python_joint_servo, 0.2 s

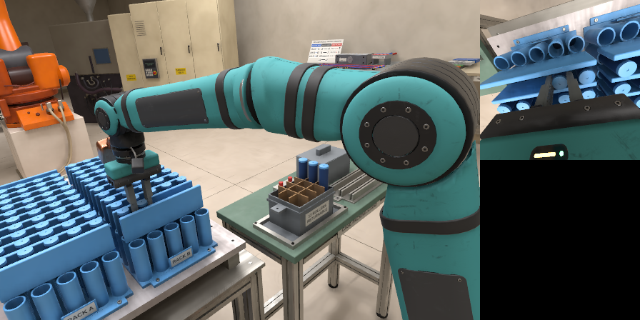R joints 11 9 90 0 80 12, 743 -129 161, 0 0 -100, 39 92 0, 26. Camera 211 358 536, 43 -82 -38, -90 -44 -8
arm.servo_j([0.186, 0.164, 1.565, -0.004, 1.404, 0.217])
arm.gripper.move(0.026)

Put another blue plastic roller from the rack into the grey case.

arm.servo_j([0.186, 0.161, 1.501, -0.004, 1.471, 0.217])
arm.gripper.move(0.000)
